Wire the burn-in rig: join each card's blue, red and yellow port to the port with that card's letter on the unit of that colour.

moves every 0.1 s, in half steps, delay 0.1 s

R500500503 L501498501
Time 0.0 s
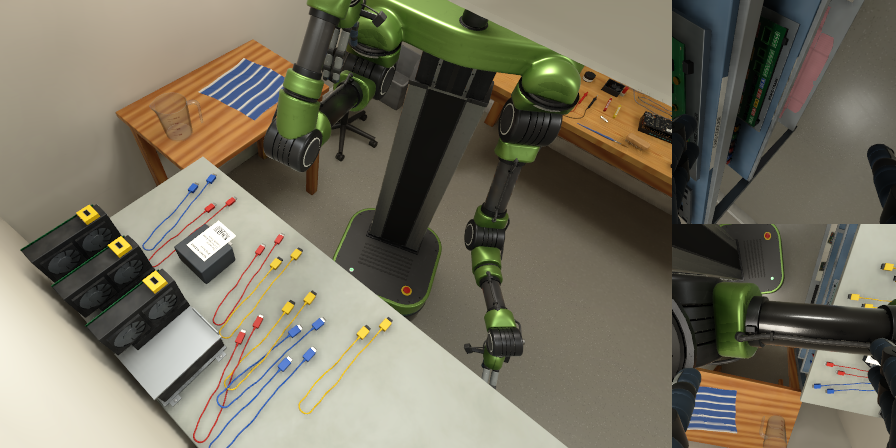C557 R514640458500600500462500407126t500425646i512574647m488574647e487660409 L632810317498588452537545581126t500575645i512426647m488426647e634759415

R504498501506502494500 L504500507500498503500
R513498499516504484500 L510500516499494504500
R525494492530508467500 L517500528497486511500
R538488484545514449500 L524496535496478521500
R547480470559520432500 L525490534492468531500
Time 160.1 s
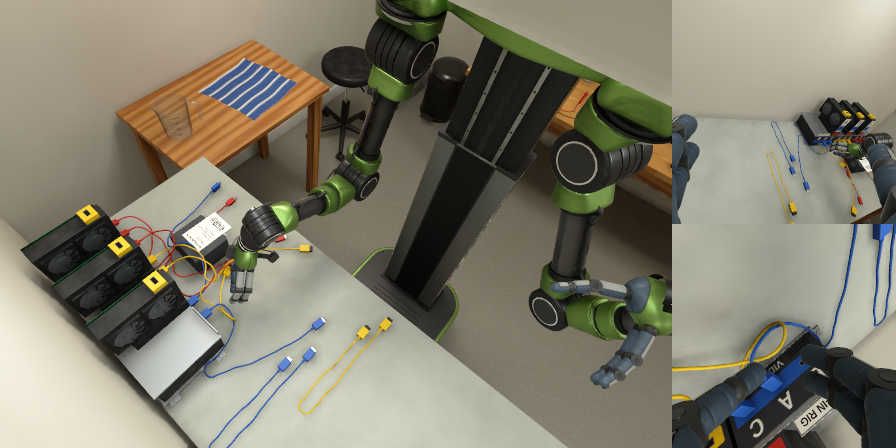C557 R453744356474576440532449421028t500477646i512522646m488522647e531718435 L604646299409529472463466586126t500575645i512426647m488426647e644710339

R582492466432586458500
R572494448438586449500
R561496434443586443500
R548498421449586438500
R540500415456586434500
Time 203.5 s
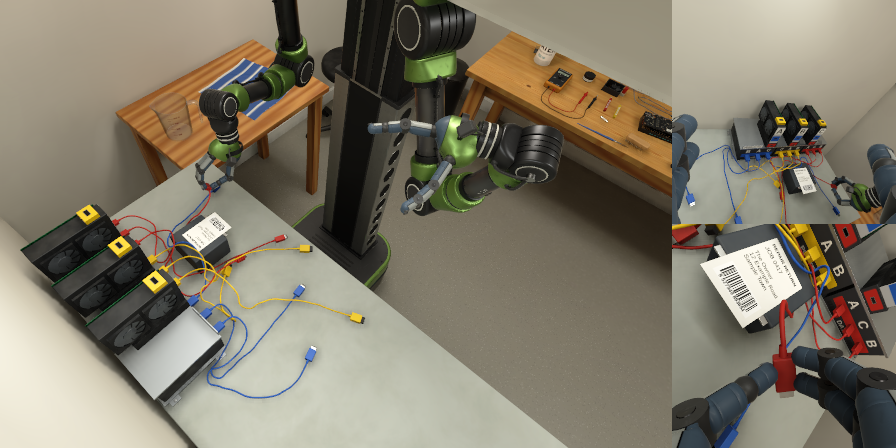C557 R424729431454572449428436474010t500487643i512514645m488514646e481698527 L531626363408529472463466586126t500575645i512426647m488426647e571690402

R476470405520400557500
R476478402527400555500
R470486400534400551500
R462494400541402550500
R453498400549404544500
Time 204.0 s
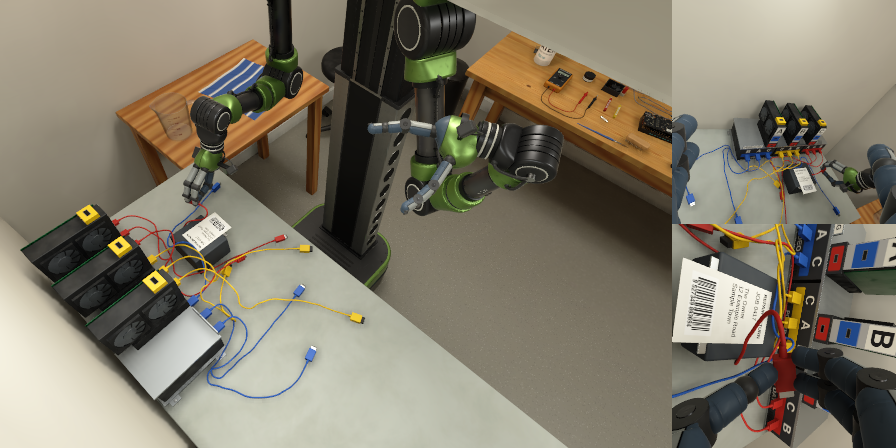C557 R419724413468565431486425436010t500487643i512514645m488514646e472699513 L531626363409529472463466586126t500575645i512426647m488426647e571690402

R446502401557406540500
R442502405565408531500
R441504407572412524500
R442506414576418514500
R448508422578426507500t500528484i500474487m500472485
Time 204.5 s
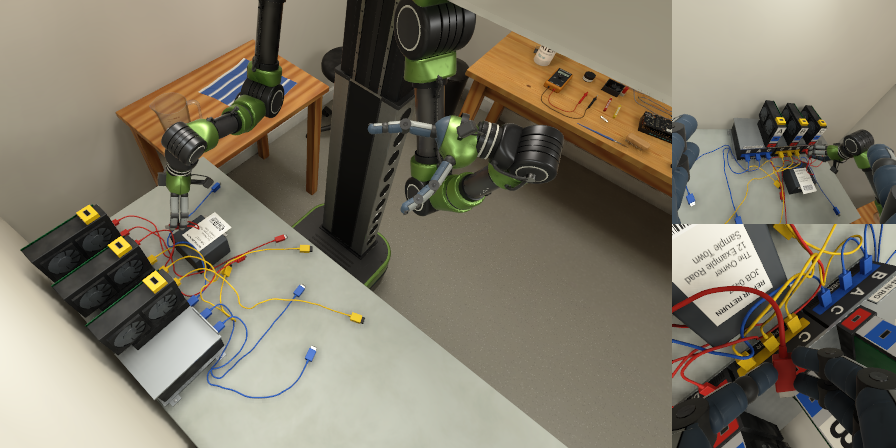C557 R410725394490583446547456424010t500487643i512514645m488514646e459695486 L531626363409529472463466586126t500575645i512426647m488426647e571690402

R458520438569442501500
R469532455555458499500
R480550475535474499500
R489558489 L500498506
R494554497
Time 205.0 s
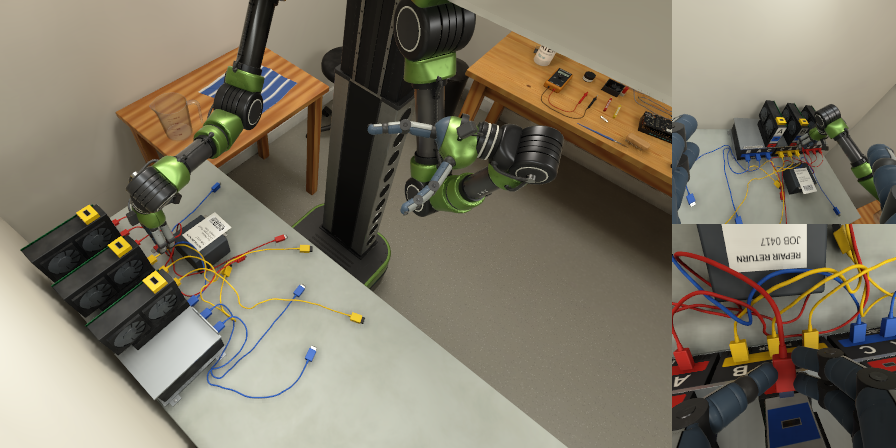C557 R402730382502599484575488435010t500487643i512514645m488514646e449680459 L531626363409529472463466586126t500575645i512426647m488426647e571691402

R497542500
R499524501
hold
hold
hold
